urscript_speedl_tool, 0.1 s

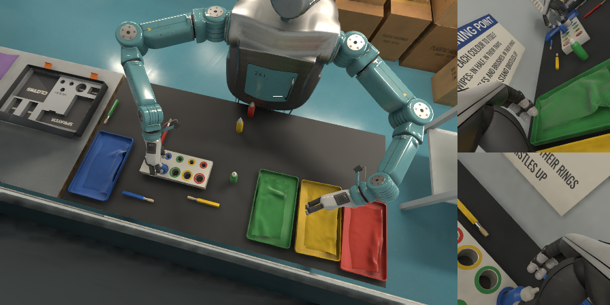R -256 892 322, 0 100 0, -14 0 -99, 46, tips 15 16 124, 22 77 126, 4 77 125. L 336 860 147, -16 98 -10, 95 18 23, 64, tips 15 -7 124, 21 -86 125, 4 -86 125. Base. Camera 1003, 1 92 38, 100 -2 0

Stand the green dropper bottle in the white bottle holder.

speedl(in_tool([0.185, -0.005, -0.046, -0.01, 0.00, -0.15]), a=5) # right
rq_move(133) # right
set_thumb([0.000, 0.000, 0.000]) # right
set_index([0.000, 0.000, 0.000]) # right
set_middle([0.000, 0.000, 0.000]) # right
speedl(in_tool([0.000, 0.000, 0.000, 0.00, 0.00, 0.00]), a=5) # left
rq_move(85) # left
set_thumb([0.000, 0.000, 0.000]) # left
set_index([0.000, 0.000, 0.000]) # left
set_middle([0.000, 0.000, 0.000]) # left
set_base([0.000, 0.000, 0.00])
